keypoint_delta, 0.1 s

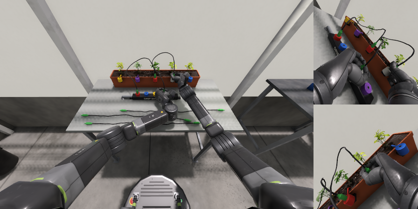R 98 413 644, -74 14 66, 66 -2 75, 0, tips 31 53 102, 21 41 105, 6 45 63, -10 43 56, -22 41 53. L 57 463 552, 39 21 90, 92 0 -40, 0, tips 19 -40 102, 20 -51 104, 6 -45 63, -10 -43 56, -22 -42 51. Base. Head 0 45. Camera 533, 0 75 66, 100 0 0

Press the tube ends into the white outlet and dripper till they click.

R501501500496496496503496504t487472505i496529503m500499509r500499506l501498506 L501500500506501497493500502t498514504i497481503m500501509r500502505l500501505 B500500500
